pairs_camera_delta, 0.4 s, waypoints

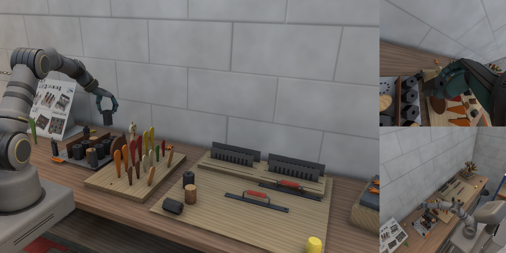R -355 -66 1335, 0 93 36, 95 -11 29, 33, tips 12 16 105, 18 62 105, 3 62 105. Base. Camera 657, 1 -93 -38

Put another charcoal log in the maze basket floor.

position x=-67 y=+35 z=+97 rotation rx=+0.2 ry=-14.6 rz=-5.7 grip=-15 thumb thumb_x=+1 thumb_y=+13 thumb_z=-3 index index_x=+0 index_y=-8 index_z=-2 middle middle_x=+0 middle_y=-5 middle_z=-1 | base forward=+0 left=+0 turn_left=+0.0
